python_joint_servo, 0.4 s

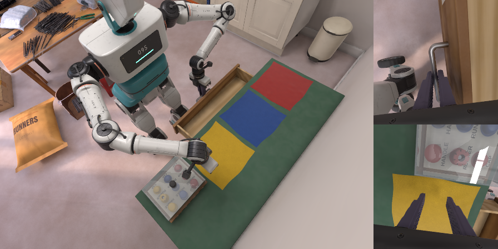R joints 90 19 -98 57 -78 78 -53, 598 -120 850, 0 15 -99, -100 1 0, 50. L joints 59 63 -107 137 -143 72 -3, 264 229 694, 14 0 -99, 99 0 14, 12. Torso joints 316. Base. Camera 758 -288 1702, -38 26 -89, 72 69 -10
right.servo_j([1.575, 0.340, -1.710, 0.999, -1.367, 1.365, -0.930])
right.gripper.move(0.050)
left.servo_j([1.025, 1.099, -1.875, 2.395, -2.503, 1.251, -0.058])
left.gripper.move(0.012)
torso.move(0.316)
base.move(0.000, 0.000, 0.000)

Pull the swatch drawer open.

right.servo_j([1.576, 0.342, -1.710, 1.004, -1.367, 1.364, -0.927])
left.servo_j([1.013, 1.101, -1.886, 2.415, -2.492, 1.270, -0.058])
left.gripper.move(0.008)
